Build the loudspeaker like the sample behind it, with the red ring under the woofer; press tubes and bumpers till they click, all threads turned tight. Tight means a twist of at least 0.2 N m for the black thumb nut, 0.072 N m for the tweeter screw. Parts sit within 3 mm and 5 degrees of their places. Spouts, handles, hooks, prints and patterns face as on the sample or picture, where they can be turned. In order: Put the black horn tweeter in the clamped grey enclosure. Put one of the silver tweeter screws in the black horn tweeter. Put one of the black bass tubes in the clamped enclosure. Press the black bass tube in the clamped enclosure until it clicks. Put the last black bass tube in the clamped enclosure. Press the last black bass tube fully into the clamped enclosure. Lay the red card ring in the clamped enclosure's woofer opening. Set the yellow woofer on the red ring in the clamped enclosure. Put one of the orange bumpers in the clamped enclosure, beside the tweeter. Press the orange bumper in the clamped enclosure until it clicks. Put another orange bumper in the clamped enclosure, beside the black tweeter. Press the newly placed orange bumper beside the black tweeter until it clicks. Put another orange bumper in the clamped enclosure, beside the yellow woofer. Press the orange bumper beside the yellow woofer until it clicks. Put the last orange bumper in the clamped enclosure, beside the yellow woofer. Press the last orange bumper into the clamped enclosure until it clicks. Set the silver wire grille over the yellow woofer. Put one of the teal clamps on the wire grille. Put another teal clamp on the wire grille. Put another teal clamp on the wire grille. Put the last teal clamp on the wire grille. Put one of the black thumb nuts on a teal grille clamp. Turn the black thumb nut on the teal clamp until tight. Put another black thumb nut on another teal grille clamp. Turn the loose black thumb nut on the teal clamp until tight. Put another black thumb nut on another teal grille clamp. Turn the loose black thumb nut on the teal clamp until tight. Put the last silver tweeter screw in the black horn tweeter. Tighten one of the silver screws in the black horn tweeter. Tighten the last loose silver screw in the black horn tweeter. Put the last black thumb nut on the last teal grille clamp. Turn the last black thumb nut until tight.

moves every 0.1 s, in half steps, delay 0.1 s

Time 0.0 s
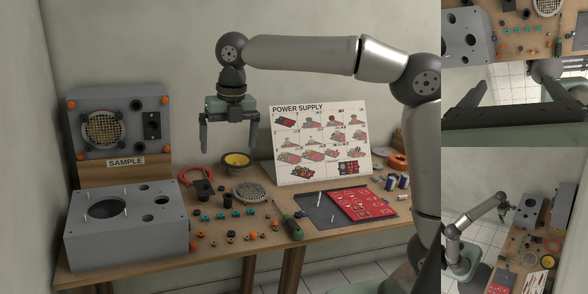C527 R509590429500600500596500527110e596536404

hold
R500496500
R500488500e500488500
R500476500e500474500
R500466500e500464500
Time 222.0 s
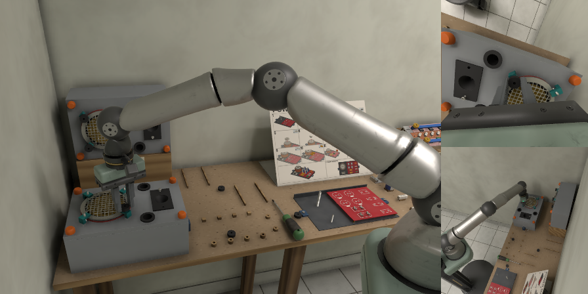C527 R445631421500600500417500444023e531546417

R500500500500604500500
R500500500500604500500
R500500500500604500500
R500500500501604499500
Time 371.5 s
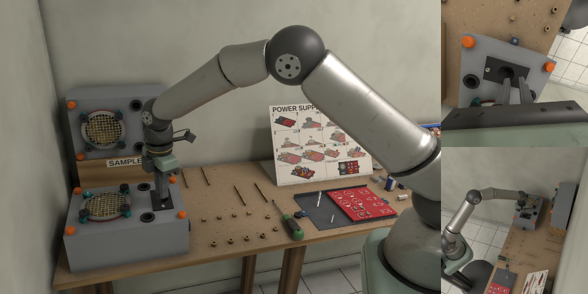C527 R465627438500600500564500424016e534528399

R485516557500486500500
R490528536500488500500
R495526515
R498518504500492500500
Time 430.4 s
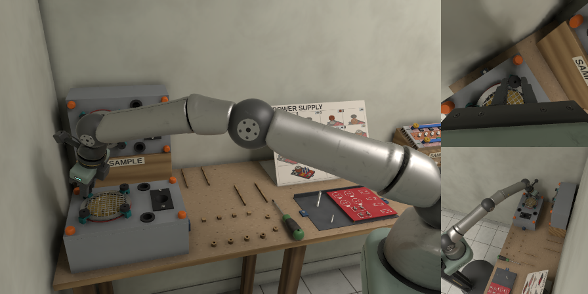C527 R415630438470591529541485590024e519561400

R500502500468596533500
R500500500471582527505
R500500500494514505500
R500498500520442481500
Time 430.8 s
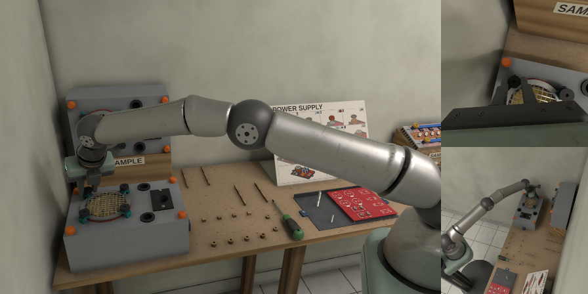C527 R415630438469591529586513550028e519560399

R500498500531410471500
R499502501532402470500
R499500501534402469500
R500500500529418473493
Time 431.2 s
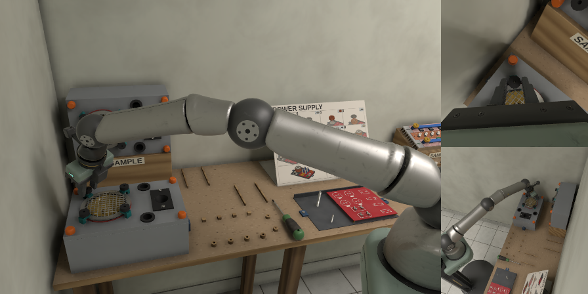C527 R415630438469590529534482592028e519561401

R500500500504488496500
R500500500480560519500
R500500500469590529500
R500500500468596530500
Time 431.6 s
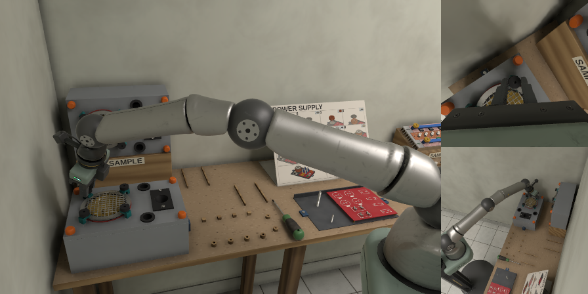C527 R415630438469590529532481593024e519561401

R501502499468598530500
R501500499471584527505
R500500500494514505500
R500498500520440481500
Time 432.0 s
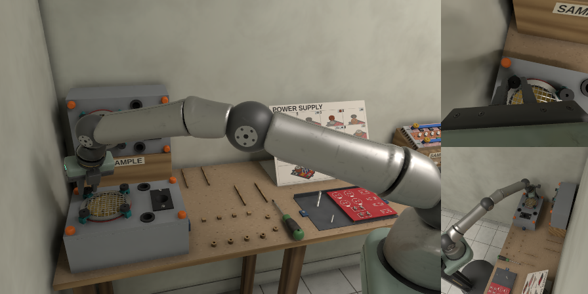C527 R415630438470591529586513550028e519561399

R500500500531408471500
R500500500532404470500
R500500500534404469500
R500500500528416471493
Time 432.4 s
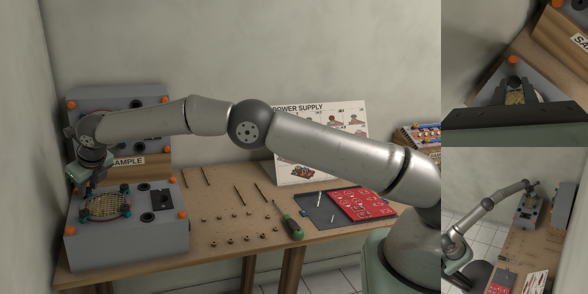C527 R415630438469590529543486589028e519560400

R500500500504486496500
R500500500480560519500
R500500500469592529500
R500500500466598531500
